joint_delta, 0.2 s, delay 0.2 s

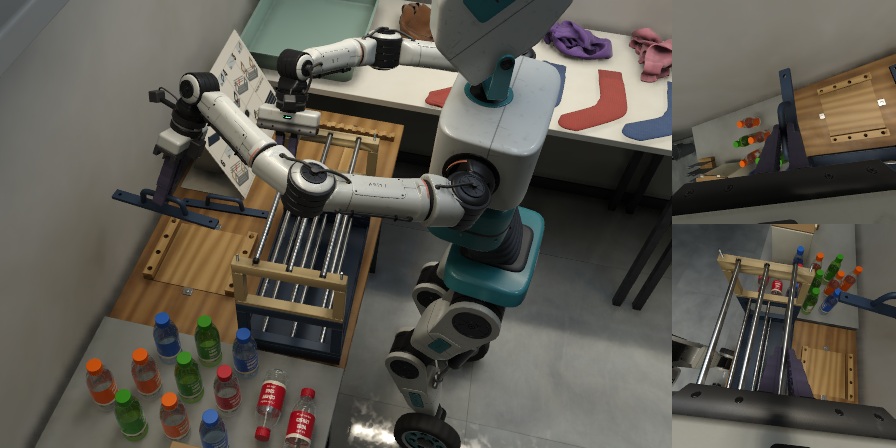R joints 89 -10 -69 62 -87 83 -29, 444 218 1058, -9 48 -87, 98 18 0, 12. L joints 106 34 -94 59 -108 97 21, 642 387 1090, 23 39 -89, 4 -92 -39, 12. Torso joints 366. Base. Camera -28 1222 2174, 21 -63 -75, -93 -37 4

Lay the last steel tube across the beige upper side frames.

R496502498501499498498488 L500500500500500500500488 B500500500
